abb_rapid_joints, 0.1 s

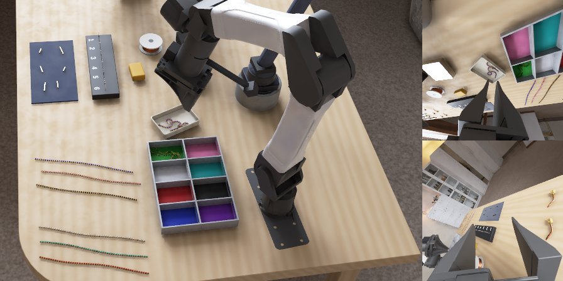R joints -60 8 142 61 17 97, 308 -378 111, 75 61 -25, 37 -70 -61, 75. L joints 63 -8 120 53 98 22, 183 75 83, 25 -16 -96, 65 76 4, 15. Camera 507 1007 1100, -25 -61 -75, -96 28 9
T_ROB_R: MoveAbsJ [-59.8,7.9,142.2,61.1,17.0,97.0], vmax, fine, tool0;
T_ROB_R: g_MoveTo 75.0;
T_ROB_L: MoveAbsJ [63.5,-8.1,120.2,52.9,98.5,21.8], vmax, fine, tool0;
T_ROB_L: g_MoveTo 15.5;

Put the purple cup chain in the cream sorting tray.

T_ROB_L: MoveAbsJ [62.2,-13.0,118.0,59.9,98.2,20.7], vmax, fine, tool0;
